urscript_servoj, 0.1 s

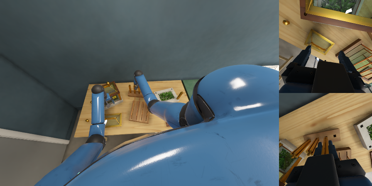R joints 7 25 69 -4 -86 28, 611 -301 159, 13 -9 -99, -57 -82 0, 22. L joints -20 21 86 0 -107 20, 532 49 218, 0 0 -100, 0 -100 0, 94. Torso joints 845. Base. Camera 93 -33 957, 48 -25 -84, -46 -89 0
servoj([0.1269, 0.4387, 1.1981, -0.0760, -1.4991, 0.4819]) # right
rq_move(196) # right
servoj([-0.3527, 0.3723, 1.4926, 0.0000, -1.8653, 0.3527]) # left
rq_move(0) # left
set_torso([0.845])
set_base([0.000, 0.000, 0.0000])

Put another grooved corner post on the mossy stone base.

servoj([0.1430, 0.4276, 1.3083, -0.0708, -1.5957, 0.4415]) # right
rq_move(255) # right
